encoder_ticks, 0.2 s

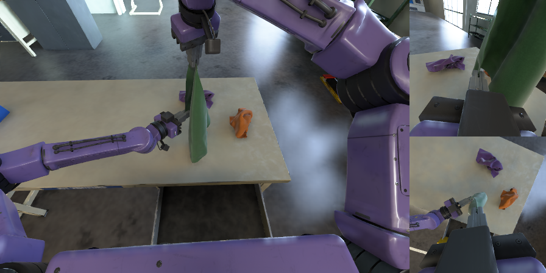R joints 120 15 93 75 -43 -113 69, 549 5 1247, 36 10 -93, 48 -87 9, 2. L joints 86 54 72 118 -31 28 -79, 569 48 1015, 73 -66 -19, -67 -74 0, 2. Torso joints 769. Base. Head -3 54. Camera 123 -3 1475, 58 -3 -81, -5 -100 0
3416,2216,3104,2905,1556,766,2838,2,3025,2660,2870,3386,1690,2362,1149,2,769,0,0,2048,2013,2666

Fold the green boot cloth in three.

3398,2243,3130,2924,1555,770,2759,0,3062,2718,2881,3349,1747,2096,1217,0,769,0,0,2048,2013,2666
